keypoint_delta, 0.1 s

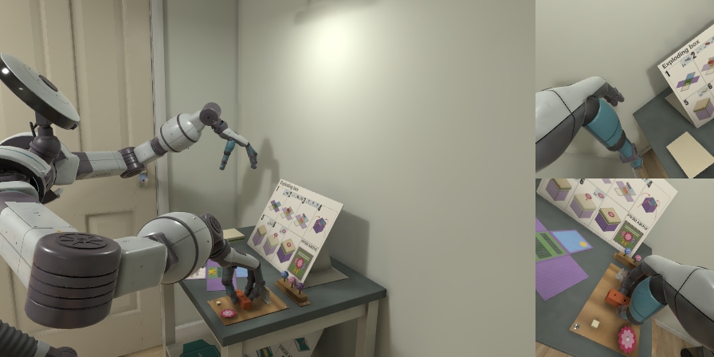R -60 564 1027, 4 100 2, 88 -4 48, 20, tips 22 36 153, 34 77 154, 9 77 155. L -121 302 1681, 0 100 0, -93 0 -36, 119, tips 22 14 152, 30 -130 154, 6 -130 154. Base. Camera 1400, 0 21 98, 100 -2 0

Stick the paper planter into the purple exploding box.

R500496500514499508486501492t502519495i499493498m499490497 B500500500
